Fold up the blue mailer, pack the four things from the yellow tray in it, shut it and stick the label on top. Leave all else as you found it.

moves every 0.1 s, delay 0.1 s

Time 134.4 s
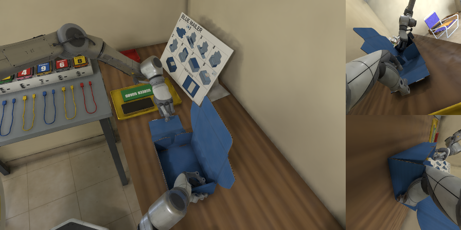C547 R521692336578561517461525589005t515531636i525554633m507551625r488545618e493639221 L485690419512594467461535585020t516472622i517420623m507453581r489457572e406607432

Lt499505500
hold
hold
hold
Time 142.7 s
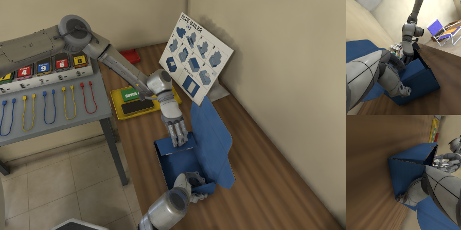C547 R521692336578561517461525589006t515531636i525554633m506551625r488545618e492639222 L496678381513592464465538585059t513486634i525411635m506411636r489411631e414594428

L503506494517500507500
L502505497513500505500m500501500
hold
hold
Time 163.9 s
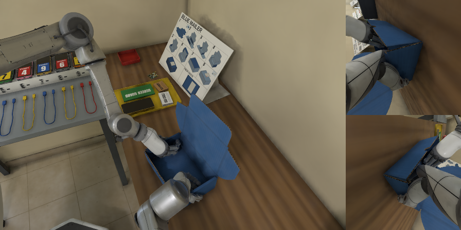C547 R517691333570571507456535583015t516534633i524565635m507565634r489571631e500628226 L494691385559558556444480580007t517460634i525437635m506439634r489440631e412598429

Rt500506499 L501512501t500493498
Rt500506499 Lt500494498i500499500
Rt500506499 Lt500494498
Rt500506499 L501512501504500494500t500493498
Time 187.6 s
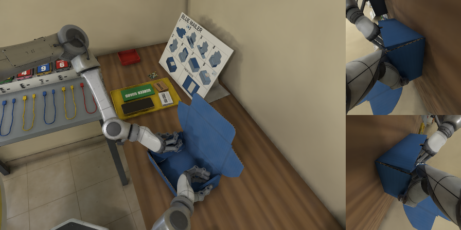C547 R525681338583541538455510589013t516537633i524566635m507565634r489568631e482648213 L496683386572538557440493580023t517461634i523422639m507421636r489449626e405606433

L504503500497499506500m500503500
L507506500495498508500t501497499
Ri499498499 L506508500495498508500t501496499m500503500
Ri499498498 L502511501496499508500t501494499
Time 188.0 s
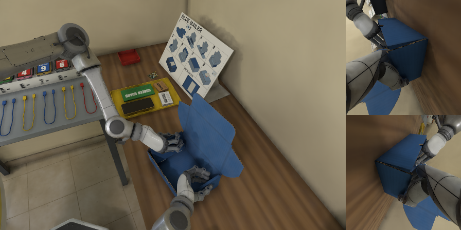C547 R525681338583541538455510589013t516537633i524566635m507565634r489568631e482648213 L497684386568546557439493579024t516463634i523422639m507424636r489451624e407604432

Rt501505499 L501515502497499507500t501492498i500501500m500503500r500497502
L500517502497499505500t502490498m500503500r500496503
Rt501504499i500496499 L499517502t502488497m500503500
L498517503498500503500t503486497m500503500
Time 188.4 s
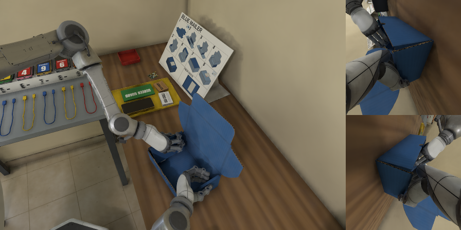C547 R525681338583540538455510589013t516537633i524566634m507565634r489568631e482648213 L498684385565551556439491578025t516466635i523423639m507428636r489453621e408602431

Lt503484496m500503500r500494505
R501500501t501504499 Lt503483495m500503500r500494506
Ri500496500 L498516502t501493499i502516497m500503500r500485511
Rt501503499 Lt501496499m500505500r500488510
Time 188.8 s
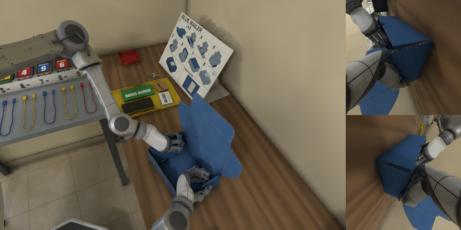C547 R525681338583540538455510589013t516537633i524566634m507565634r489568631e482648213 L498684386565551556439490579022t516465635i523423639m506431636r488453621e408602431

Lt501497499m500506500r500489510
Ri500496499 Lm500506500r500490509
Lm500506500
Lm500506500r500490509
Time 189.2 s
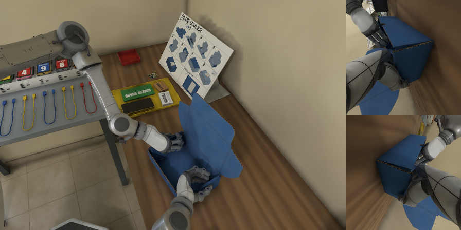C547 R525681338583540538455510589013t516536633i524565635m507565634r489568631e483648213 L498684385565551556439490579016t515468635i526435637m506438636r489455622e409602431

Ri500497499 Lm500506500
R500501501499500503500t500498501i501500500m500502501r500499501 Lt502484496i498510497m500503498r500490509
R501502501496500509500t500502500i500499500m500500501r500495501 Lt504470490i497517494m500505496
R501502501493500515500t500506499i500497499m500499500r500494500 Lt506457481i496523489m499509493
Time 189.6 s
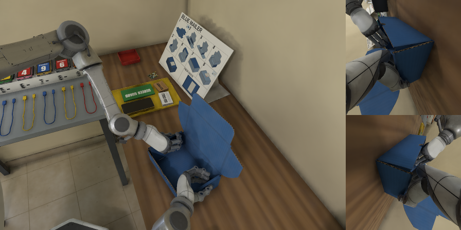C547 R525682338582544538454509589015t516535634i525565635m507566635r489567631e485645213 L498684385565551557439490579012t515468635i525438636m507443635r489456623e409602431

R502502500491500518500t501510497i499495498m500497499 Lt506457480i496521490m499508495
R502503500491500519500t501509498 Lt506457480i497520490m499508496r500491508
R502504500491500519500t500508498i499495499r500498500 Lt506457480
R501503501492500519500t500507498 Lt506457480i493519491m500507497
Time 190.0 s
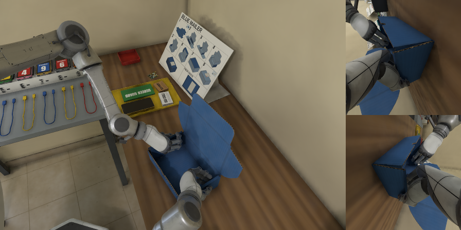C547 R525684337568566531452508588009t517539633i524564634m507564634r489562631e497627217 L498684385565551557439491579007t516467635i525442635m506445633r489456623e408602431

R502503501492501519500t500506498i500496499m500499500 Lt506458481i498520491
R502503501491501519500t500504499i500498500 Lt506458481
R502504501491500519500t499503499r500497499 Lt506457480i494519491
R502504501491500519500t499503499 Lt506457480
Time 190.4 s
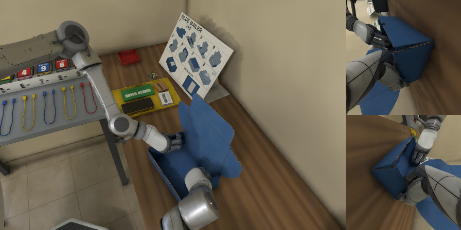C547 R524685337548585522451505587007t517539633i524562634m507563634r489562632e506608225 L498684385565551556439491579007t516467635i526442635m506445634r489456624e408603431

R503504501491501519500t499503499r500498499 Lt506457480
R504504501490501518500t499502500i500499500e510459536 Lt506458480
R505505501490501518500t499501500i501500500 Lt506458480i502519491
R504506500491501519500t499499500r500498499 Lt506458480
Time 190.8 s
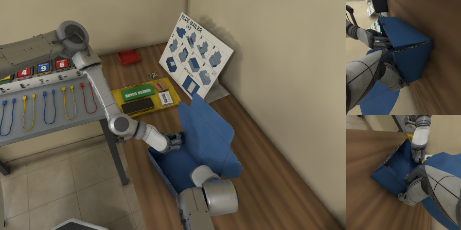C547 R524687336525596511450503587007t517540633i524562635m507564635r489563632e510592239 L498684385565551556439491579007t516466635i519443635m506444634r489456624e409602431

R503507500491501519500t499498500i500501500 Lt506458481
R502505500492500516500m500500501r500498499 Lt506458480
R501503500495500509500t499497501i500502500m500501500r500501499 Lt506458480
Rm500501500r500502500 Lt506458480
